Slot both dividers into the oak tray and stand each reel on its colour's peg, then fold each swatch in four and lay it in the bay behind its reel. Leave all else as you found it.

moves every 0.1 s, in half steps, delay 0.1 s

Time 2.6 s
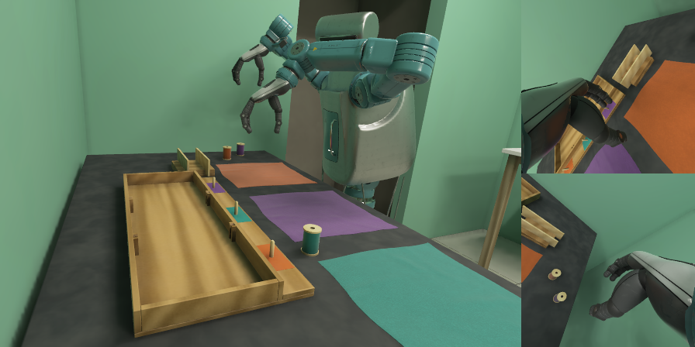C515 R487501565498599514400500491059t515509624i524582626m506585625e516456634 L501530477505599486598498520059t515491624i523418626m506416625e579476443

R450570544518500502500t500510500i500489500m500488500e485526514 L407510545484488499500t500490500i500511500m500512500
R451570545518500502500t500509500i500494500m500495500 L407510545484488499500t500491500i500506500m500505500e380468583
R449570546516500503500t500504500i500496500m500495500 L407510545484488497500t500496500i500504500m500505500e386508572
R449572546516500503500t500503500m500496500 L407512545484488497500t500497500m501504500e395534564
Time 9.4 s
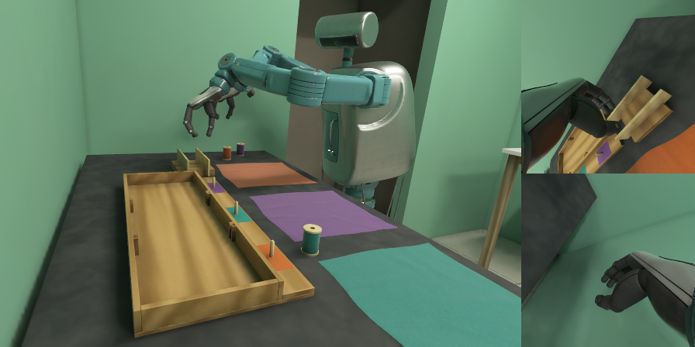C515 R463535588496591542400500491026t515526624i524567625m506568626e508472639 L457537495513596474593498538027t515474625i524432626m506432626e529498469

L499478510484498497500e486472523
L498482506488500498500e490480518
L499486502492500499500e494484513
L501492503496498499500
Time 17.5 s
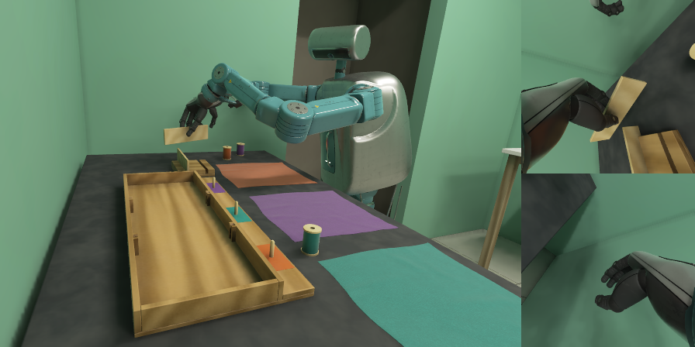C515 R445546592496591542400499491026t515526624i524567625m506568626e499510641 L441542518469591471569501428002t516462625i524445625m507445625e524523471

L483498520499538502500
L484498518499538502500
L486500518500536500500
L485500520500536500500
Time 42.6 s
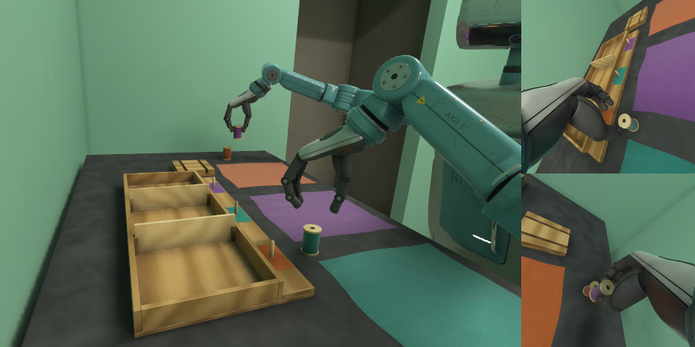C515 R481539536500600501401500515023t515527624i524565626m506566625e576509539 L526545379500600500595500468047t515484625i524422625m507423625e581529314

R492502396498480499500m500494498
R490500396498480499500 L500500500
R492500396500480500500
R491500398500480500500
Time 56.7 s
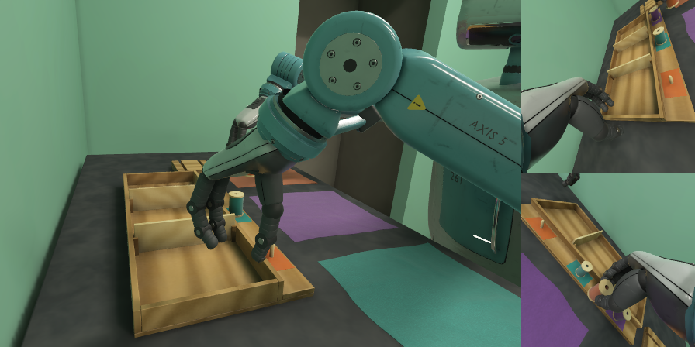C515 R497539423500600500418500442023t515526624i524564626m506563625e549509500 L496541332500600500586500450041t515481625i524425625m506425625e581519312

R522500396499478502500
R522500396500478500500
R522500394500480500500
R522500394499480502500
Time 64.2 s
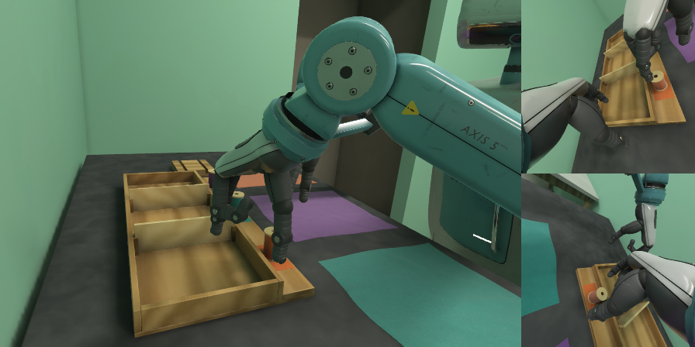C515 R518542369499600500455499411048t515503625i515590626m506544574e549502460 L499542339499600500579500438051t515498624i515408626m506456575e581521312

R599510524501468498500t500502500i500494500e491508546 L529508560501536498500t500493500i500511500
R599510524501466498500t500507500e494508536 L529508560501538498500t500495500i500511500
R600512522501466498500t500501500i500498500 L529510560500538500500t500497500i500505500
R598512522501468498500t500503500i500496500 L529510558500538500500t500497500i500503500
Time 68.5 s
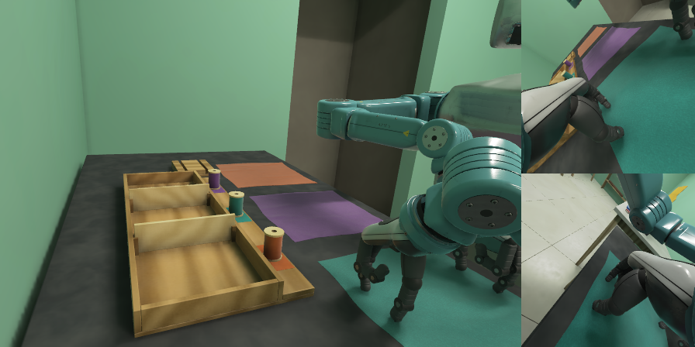C515 R592565364500600499536500407029t515516624i515577625m506544574e547517449 L545566346499600500536500407029t515484624i515423625m506456574e617537310

Ri500495500 Lt500495500i500505500
Rt500505500i500495500 Lt500495500i500505500
Rt500505500i500495500 Lt500495500i500505500
Rt500505500i500494500 Lt500495500i500506500
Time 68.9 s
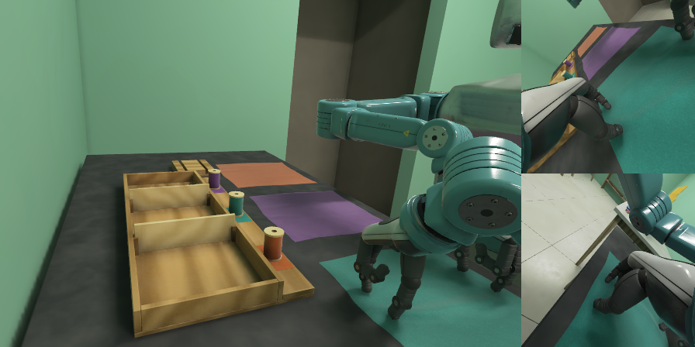C515 R592565364500600499536500407024t515520625i515573626m506544574e547516449 L545565346500600500536500407023t515479625i515427626m506456574e617537310

Rt500506500i500494500 Lt500495500i500506500
Ri500494500 Lt500495500i500506500
Rt500506500i500493500 Lt500495500i500507500
Rt500506499i500492499 Lt500495500i501508500
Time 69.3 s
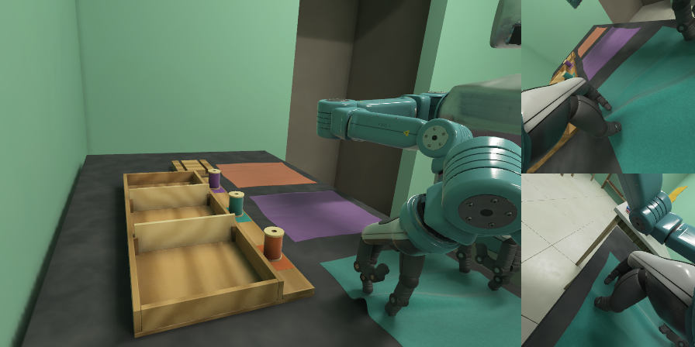C515 R592565363500600499536499407018t514523625i515569626m506544574e547516449 L545565346499600500536500407016t515474625i514430626m506456574e617537310

Rt501506499i501491499 Lt500495499i501509499
Rt501506500i501491499 Lt500495500i501510499
Lt500495500i501509499
Rt500503500i501492499 Li501508499
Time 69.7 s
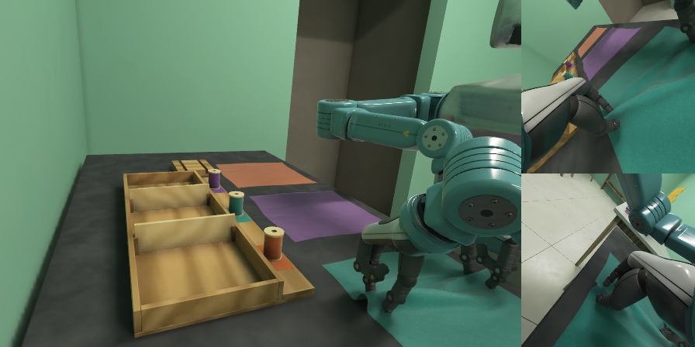C515 R592565363500600499536499407008t515530624i515563626m506544574e547517449 L545565346499600500536501407007t515468625i515437626m506456574e617537310

Rt500505500i501493500 Lt500495500i501508500
Rt500505500i501495500 Lt500495500
Rt500505500i501494500 Lt500495500i501508500
Rt500506500i501493499 Lt500495500i502510498
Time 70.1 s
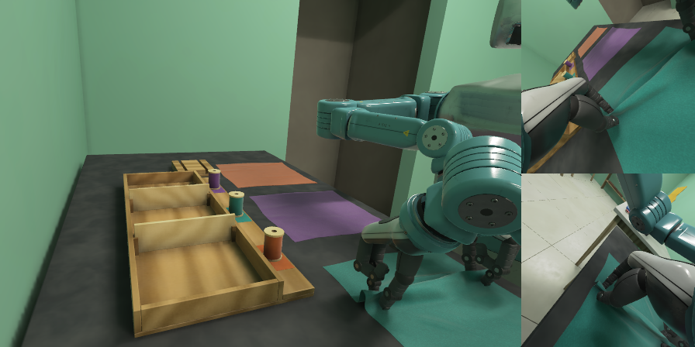C515 R592565363500600499536499407001t515534625i516557626m506544574e547517449 L545565346499600500536501407000t515462625i516442627m506456574e617537310

Rt500506500i501492499 Lt500495500i501505499
Rt500506500i501492498 Lt499494499
Rt501504499i501496499 Lt500495498i501507498
Rt501508497i501491497m500500499 Lt501492497i502512496m500500498
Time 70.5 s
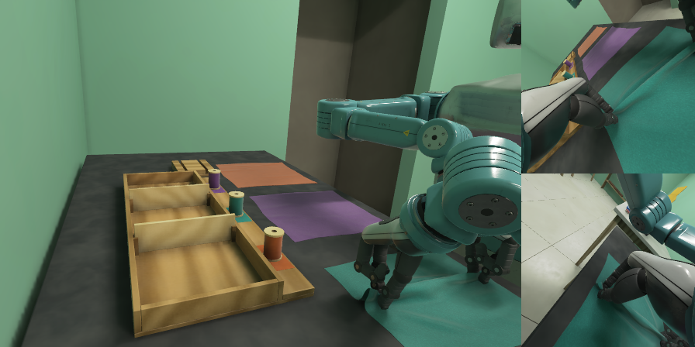C515 R592565364500600499536500407000t515537625i516553626m506544574e547516449 L545565346499600500536500407000t515459625i516445627m506456574e617537310

Rt501513495i502487495m500500497 Lt501488495i503516494m500500497
Ri502486495 Lm500500497
Rm500500497 Lm500500497
R498506499m500500497 Lt500488496m500500497
R498502499m500500497 L500502500m500500497
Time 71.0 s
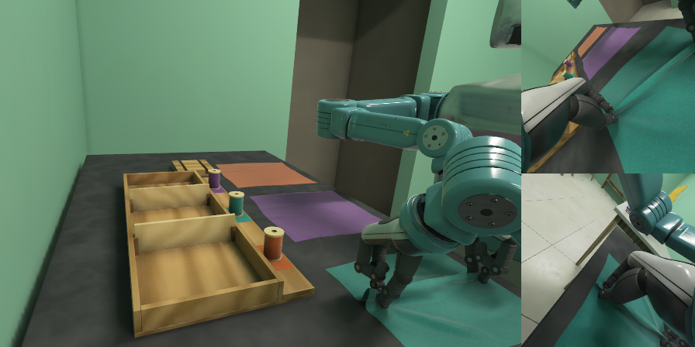C515 R592565364500600499536500407000t515537625i517552626m506544571e547516449 L545565346499600500536500407000t516459624i518446626m506456571e617537310

R497498501m500500497 L500496500m500500497
R500490500m500500497 L500488500m500500497
R500480500m500500497 L502478501m500500497
R502468501m500500497e498474499 L502466501m500500497
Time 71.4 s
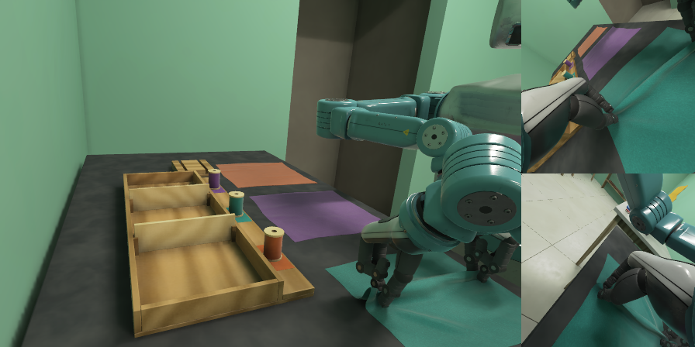C515 R592564364500600500536500407000t515537625i517551626m506544567e547516449 L545564346500600500536500407000t516459625i518446626m506456567e617537310

R500462500m500500497 L500462500
R500472500m500501498 L500474500m500499498
Rm500501498
hold
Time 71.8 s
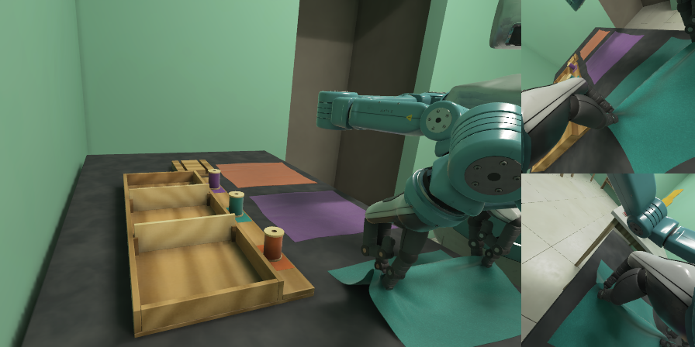C515 R592558364499600500536500407000t515537625i517551626m506544564e546511449 L545558346500600500536500407000t516459625i518446626m506456564e616534310

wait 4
R501502498 L500502500
hold
hold
hold
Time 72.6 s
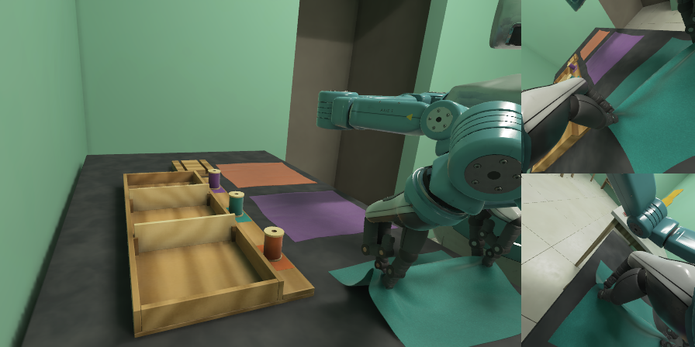C515 R592558363500600500536500407000t515537625i517551625m506545562e546511448 L545558346500600500536500407000t516459625i518446626m506455563e616534310

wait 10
R501472496 L502472494
R502442492 L503444490
R506424489 L506426489
R504422487 L506422489
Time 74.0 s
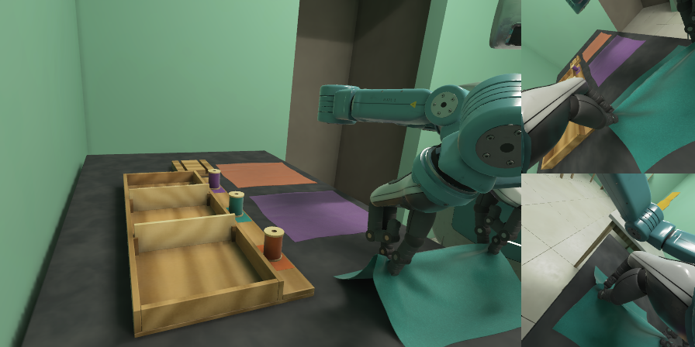C515 R592550362500600500536500407000t514537625i517551625m506545562e547508447 L546550345500600500536500407000t516459625i518446626m506455563e615531309

R504426489 L504424489
R505438491e509462490 L503436490e492458498
R502464494 L502464494
R499490502 L499490502
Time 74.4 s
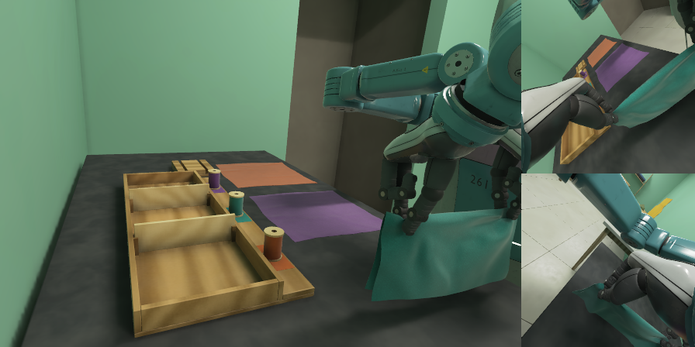C515 R593535360499600500536500407000t515537625i517551625m506545562e549500445 L547535342500600500536500407000t516459625i518446626m506455563e613522309

R492514518 L491514520
R485526539 L485526539
R479536550 L481538551
R478544554 L478544554
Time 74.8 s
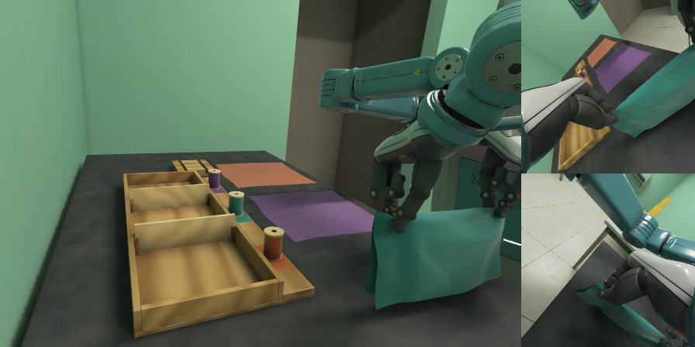C515 R591538366499600499536500407000t515537625i517551626m506545562e547501448 L545538348500600500536500407000t516459625i518446626m506455563e611522311

R478550554 L479548552
R480550554 L479550552
R481550553e489526559 L480550554
R481550553e493524561 L480552554
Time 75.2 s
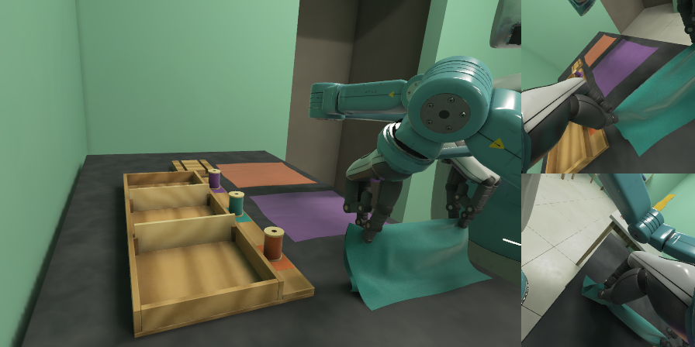C515 R587549377500600499536499407000t514537625i517551626m506545562e543508461 L540549359500600500536500407000t516459625i518446626m506455563e608528316

R478552554 L479552552
R478552554 L479550552
R481548551 L479548550
R483542545 L483542545
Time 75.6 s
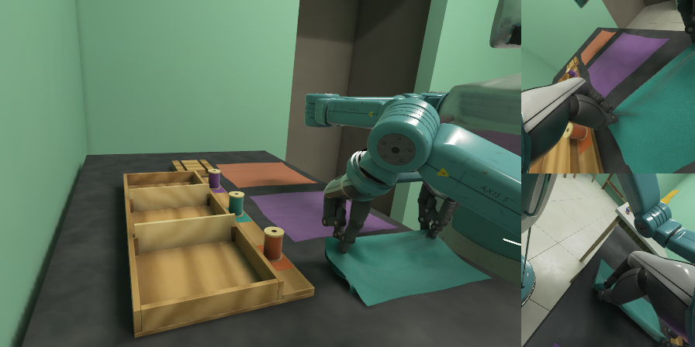C515 R582560389500600499536499407000t514537625i517551625m506545562e542514475 L536560371500600500536500407000t516459625i518446626m506455563e605533323

R489526528t501510497i501493497m500500503 L491526529t500493497i500510496m500500502
Rt501502499i500503500m500499506 Lt499502499i498500499m500501507
Rt501496499i499510500m500499510 L500502500t499508500i498494499m500500508
Rt501496499i498514501m500499508 Lt499509500i498492499m500500506
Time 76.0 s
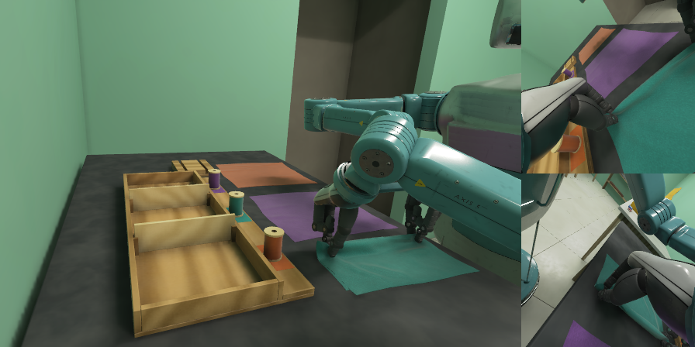C515 R580564394500600499536500407000t515536625i517551626m506544567e543517483 L534564376500600500536500407000t516461624i517445626m506456568e603535327

R500500500i498511500m500500506 Lm500500505
Ri500504499m500500502 Lt500503500i499497500
Ri500499499m500500501
R499498504t500497501i500501500 L499498502t501503500i500497500
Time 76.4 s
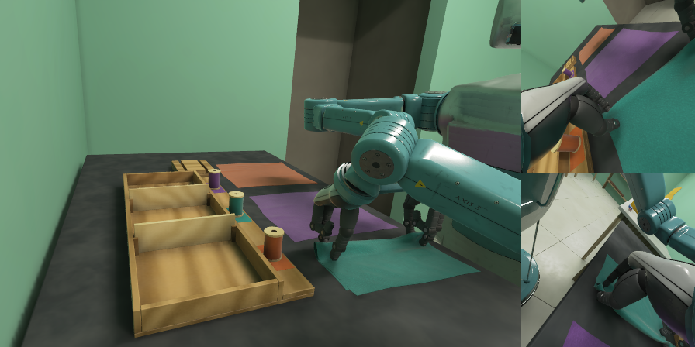C515 R580564394500600500536500407005t515532624i516562625m506544574e543517482 L534565376500600500536500407006t515468624i515439625m506456574e603535327

R492490518t500492500i500508500 L492488518t500509500i500491500
R486476529t500487500i500513500 L487476532t500514500i500486500
R487460521501506498500t500484500i500517500 L498458520500496500500t500517500i500483500
R489450501499512497500t500485500i500515500 L510450501503488499500t500514500i500486500
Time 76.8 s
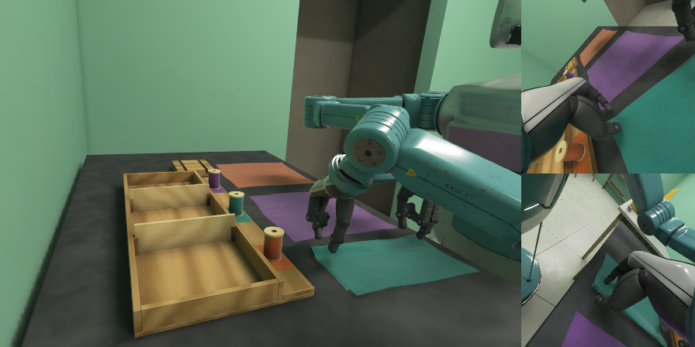C515 R578561398500600499535500406019t515523624i516571625m506544574e544516486 L532561380500600500536500407022t515479624i515428625m506456574e601533330

R489464488499520496500 L516464489504478499500e515494467
R487484489498530493500e500486500 L521484488505470497500
R482494490498534493500 L523496487508464496500t500501500
R482498490497534495500 L525498487507464498500
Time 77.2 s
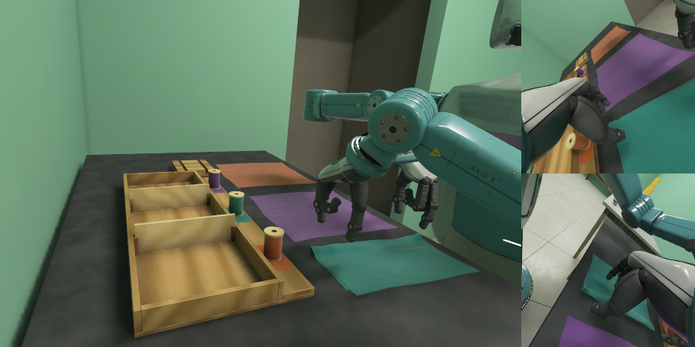C515 R576554396503600498518498402037t515511624i516583625m506544574e543512488 L536555378501600503553502415038t515490624i515417625m506456574e603532324

R483500488497534495500 L528500486507464498500
R483500488497536495500 L528500486508464496500
R483500488496536494500 L525500487508464496500
R482500490496534492500 L525500487505464497500
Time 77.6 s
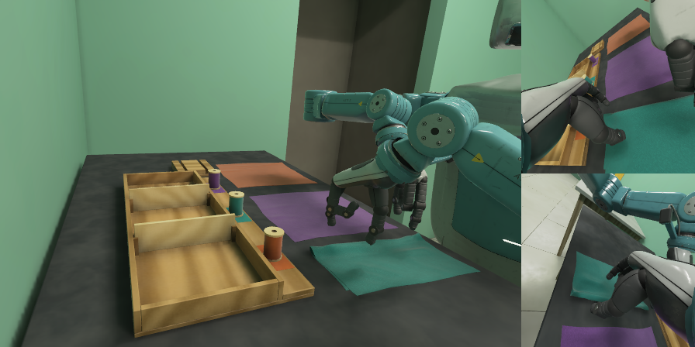C515 R572554393507600495492496400038t515511624i516583625m506544574e543512488 L542554375501600509574505433039t515490624i515417625m506456574e610537317

R480500489498534493500 L526502485506464496500
R481500487497534495500 L526500485508464496500
R481500487497536495500 L527500488508464496500
R482500490497536495500 L527500488505464497500
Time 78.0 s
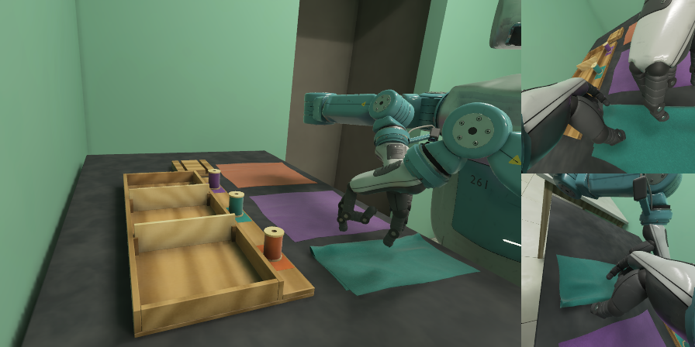C515 R568554391510599491466495406038t515511624i516583625m506544574e543514486 L547554373500599514589506455039t515490624i515417625m506456574e617540312

R482500490497534495500e498498487 L526500485505464497500
R482500490497534495500 L526500485508464496500
R482498490497534495500 L527502488508464496500
R483500488496534492500 L527502488505464497500
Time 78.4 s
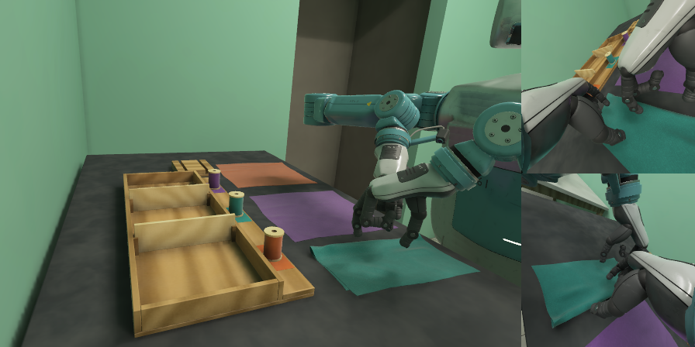C515 R564554388511598486443495418038t515510624i516583625m506544574e543514483 L553554370498598519598505481039t515490624i515417625m506456574e622542309

R480500489496536492500 L527500488505464497500
R482500490497536495500 L527498488506464496500
R483500488497534495500 L528500486506464496500
R485502489497534495500 L525502487505464497500
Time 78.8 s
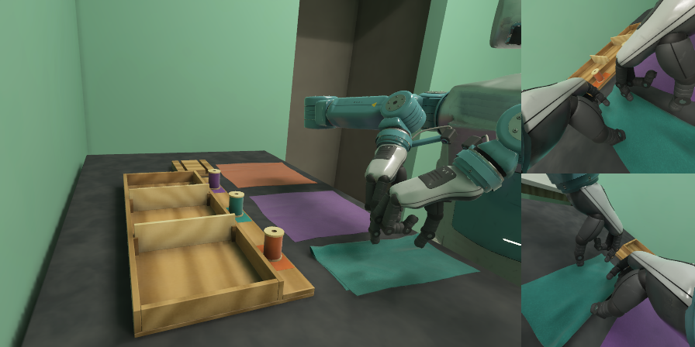C515 R561554386512597481423497436038t515510624i516583625m506544574e543516478 L559554367495597522600503509039t515490624i516417625m506456574e625544308

R486502491497534495500e499500472 L525504489505464497500
R485508493497532495500e500500475 L522508490506466496500
R489524494499520496500 L515524492503478497500
R493540496501508498500 L509538497
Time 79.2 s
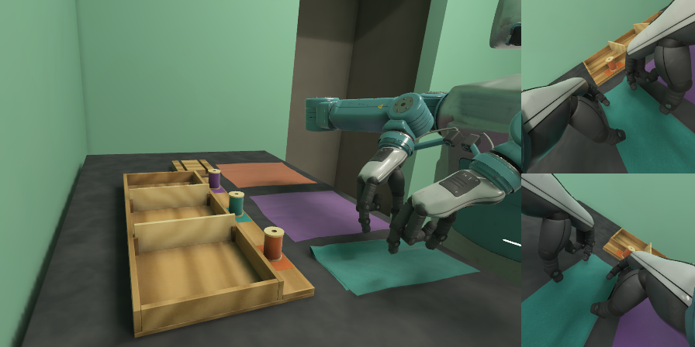C515 R557555384511596476410499456038t515511624i516583625m506544574e542517473 L564555365491596524594501534039t515490624i516417625m506456574e626547309

R497530497 L505530497500498500500
R501512498 L501514498
hold
R500500500
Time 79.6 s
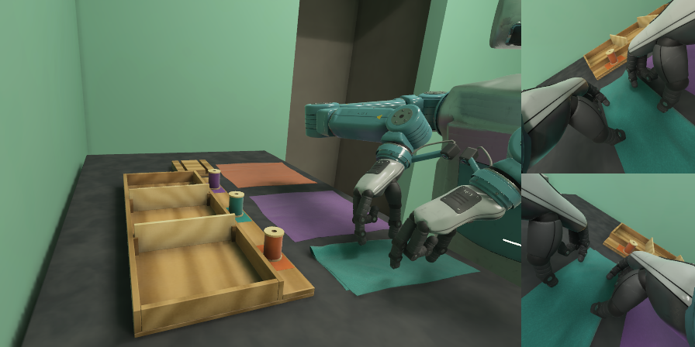C515 R557560383511596476409500458038t515510624i516583625m506544574e543520472 L565561364490596524593500536039t515490624i515417625m506456574e630550309

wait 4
L500498500
hold
hold
hold
Le499484489
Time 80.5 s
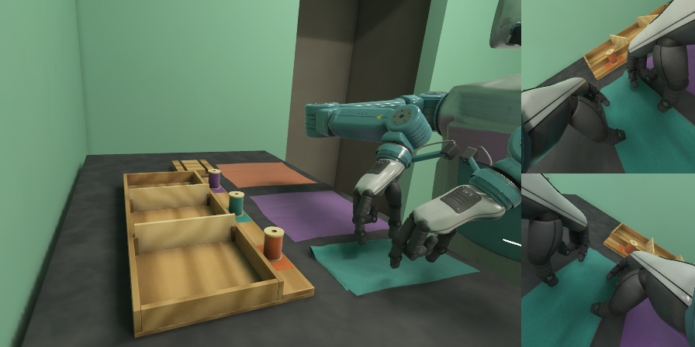C515 R557560383511596476409500458038t515510624i516583625m506544574e543520472 L565560364490597524593500536039t515490624i516417625m506456574e630550309

Le499462477
L500500500e499448470
Le499446470
Le498446474
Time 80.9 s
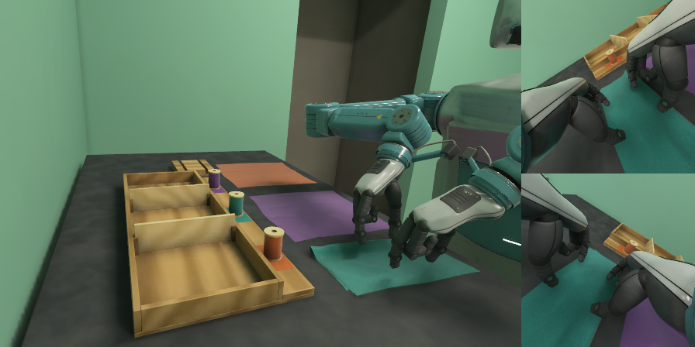C515 R557560383511596476409500458038t515510624i516583625m506544574e543520472 L565560364490597524593501536039t515490624i516417625m506456574e629543305

Le499462483
R500500500
hold
hold
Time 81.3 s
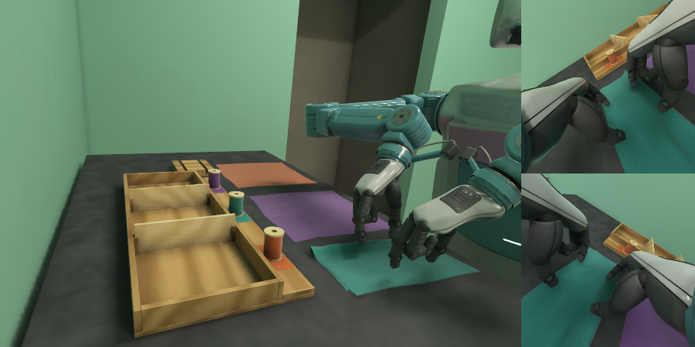C515 R557560383511596476409500458038t515510624i516583625m506544574e543520472 L565560364490597524593501536039t515490624i516417625m506456574e629535301

R498512508 L500512506
R498524514 L498522512
R498528512 L496526511
R498522506 L499524504
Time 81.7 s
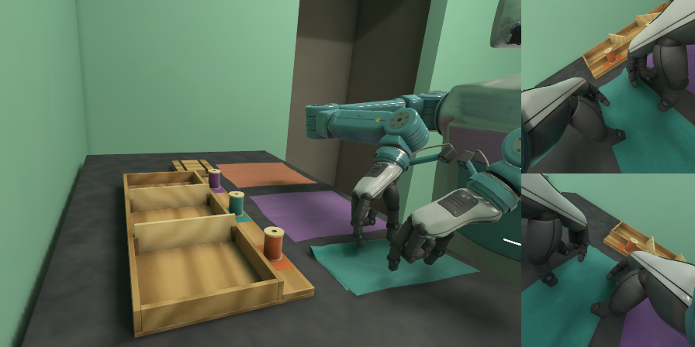C515 R556563384511596476409500457038t515510624i516583625m506544574e543522474 L564563366490597524593500536039t515490624i516417625m506456574e629537302

R500514500
L501506498
hold
L500506500
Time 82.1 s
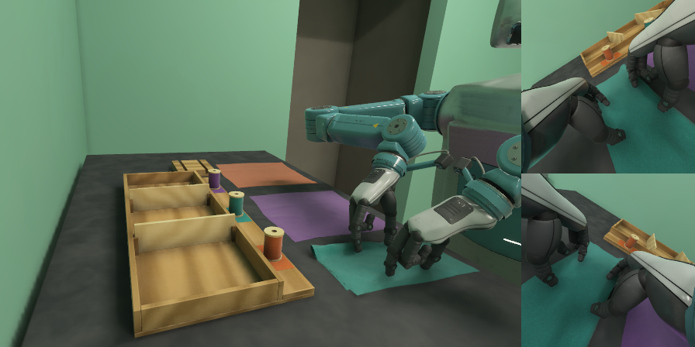C515 R556565385511596476409500457038t516510624i516583625m506544574e543523475 L564565366490596525593500535038t515490624i515417625m506456574e629538302

Rt499500500i499500500
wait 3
R500508500t500503500i500497500 Lt500497500i500503500
Rt500505500i500495500 Lt500495500i500506500
Ri500495500
Ri500495500 Lt500495500i500505500
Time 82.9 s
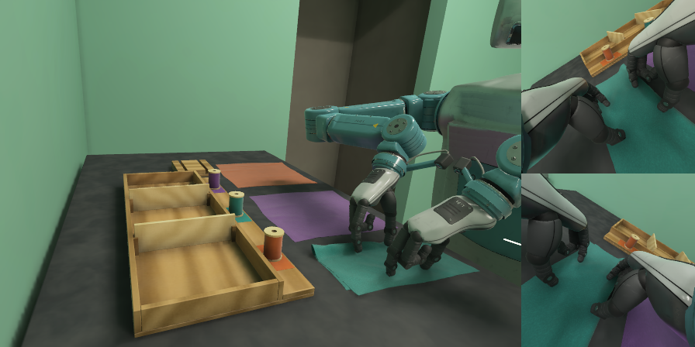C515 R556565385511596476410500457037t515511624i515582625m506544574e543523475 L564565366491596525594500535036t515489624i516419625m506456574e629538302

Rt500505500i500495500 Li500505500
Ri500495500
Rt500501500i500495500 Lt500495500i500504500
Ri500495500 Li500504500
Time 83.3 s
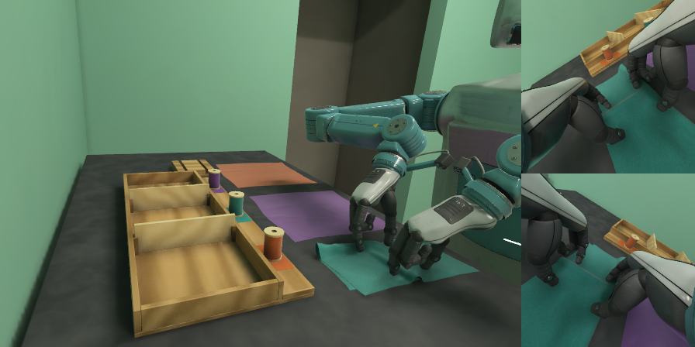C515 R556565385511596476410500457034t515511624i515578625m506544574e543523475 L564565366491596525594500535033t515488624i516425625m506456574e629538302

Ri500495500 Li500504500
Ri500495500 Lt500494500i500504500
Rt500501500i500495500 Li500504500
Ri500494500 Li500504500
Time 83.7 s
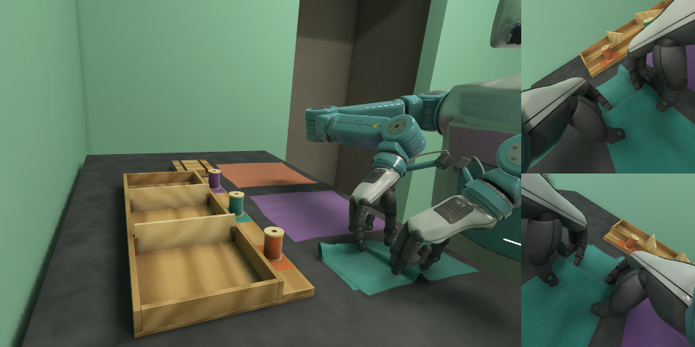C515 R556565385511596476409499457033t515510624i515574626m506543574e543523475 L564565366491596525594500535030t515487624i516429625m506456574e629538302

Ri500494500 Lt500499500i500505500
Ri500493499
Ri500496499 Li500505500
Rt500506500i501494499m500500499 Li500505500
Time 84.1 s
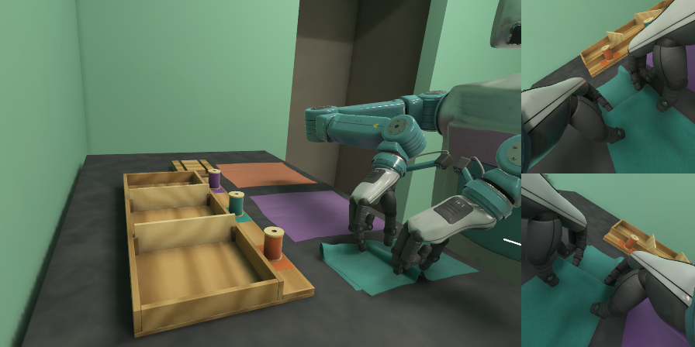C515 R556565385510596475409499458031t515511624i515570625m506543574e543523475 L564565366490596525594500535028t516487624i516433626m506456574e629538302

R500508500t500510500i501492499m500500497 Li500505500
Rt500513499i501490498 Li500506500
Rt500513499i501491498m500500497 Li500507500
Rt500512499i501494499m500500497 Li500507500
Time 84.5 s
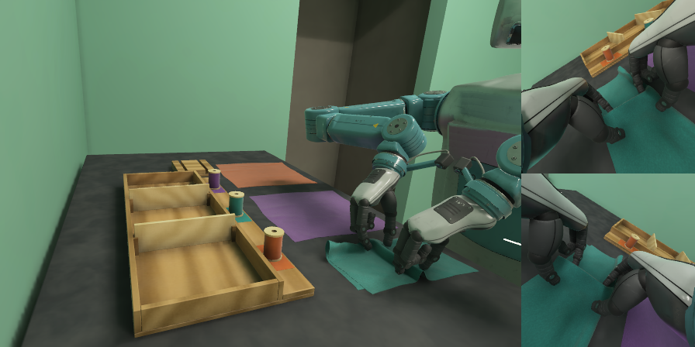C515 R557565385511596476410500457020t516517624i516561624m506543571e543523475 L564565366490596524593501535026t516487624i516438626m506456574e629538302

Rt499510499i500495499m500500497 L501508498i501508499
Rt499509499i500496499m500500497 Li501509499
Rt499508499i500496499m500500497 Li501508499
Rt499507499i500496500m500500497 Li501507498
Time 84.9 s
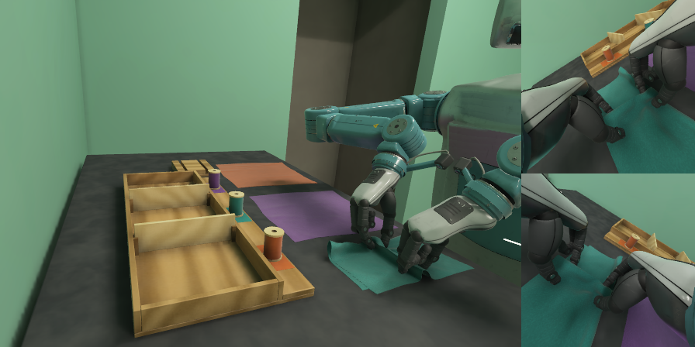C515 R557566385511596476410500457010t517524623i517555623m506543568e543523475 L564565366490596525593501536021t516487624i516446626m506456574e629538302

Rt499507499m500500497 Lt499496500i500503499
Rt499507499i500497500 Lt499492500i501504499m500500499
Rt499507499i500496499m500501498 Lt499488499i501507498m500500497
Rt499506499i501496499 Lt500486498i502510496
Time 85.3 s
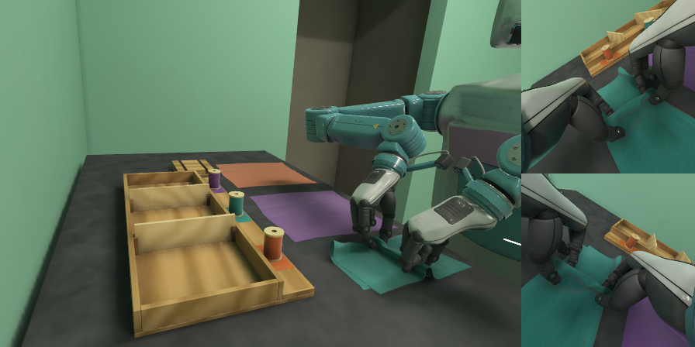C515 R557566385511596476410500457003t517529623i517552623m507543564e543523475 L565565366491596525594500535016t516485625i517452625m506456573e629538302

Rt499506499i501496499m500501499 Lt500485498i502509496m500500497
Rt499505499i500497499m500501499 Lt499488498i501506497m500500497
Ri500497500 Lm500500497
Rt499505499 Lm500500497
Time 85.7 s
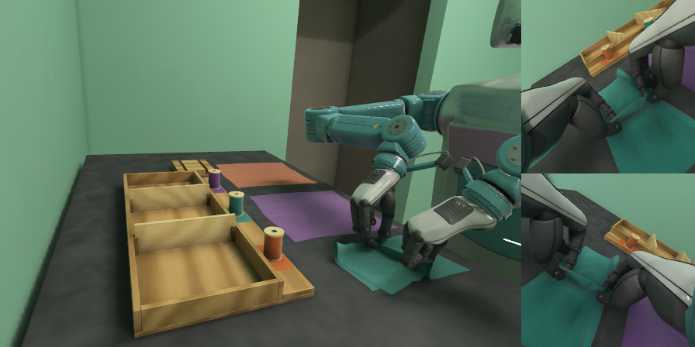C515 R556566385511596476410500457000t517532623i517549622m507545563e544523475 L564565366490596525594500535002t517475624i519459622m506456569e629538302

Ri501496499 Lm500500497
Rt499506499i501496499 Lm500500497
Lm500500497
R498500499i500496499 L499502497m500500497
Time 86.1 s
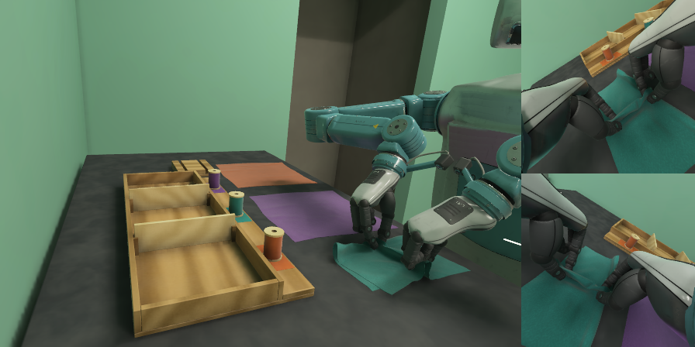C515 R556566385511596476410500457000t517532623i518548623m507545562e544523475 L564565366490596525594500535002t517475624i518459622m506456566e629538302

R498496499t499507498i500495498 L499496497m500499498
R498490499 L498490499
R500484500t499504499i500497499 L500484500t500495499i501503499
R500472500t499501500i500500501m500500501 L502472501t499498500i500500501
